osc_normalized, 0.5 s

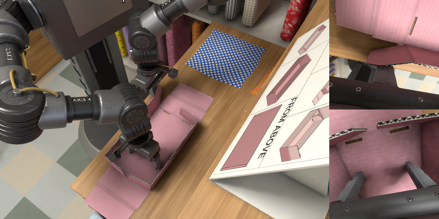R 505 -160 15, 0 0 -100, -96 -28 0, 90. L 327 17 25, 0 0 -100, 29 -96 0, 0. Base. Camera 908 -316 887, -48 30 -83, 63 78 -8

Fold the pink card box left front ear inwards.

[0.000, 0.000, 0.000, 0.000, 0.000, 0.000, -0.64, 0.209, 0.157, -0.003, 0.000, 0.000, 0.000, 1.00, 0.000, 0.000, 0.000]
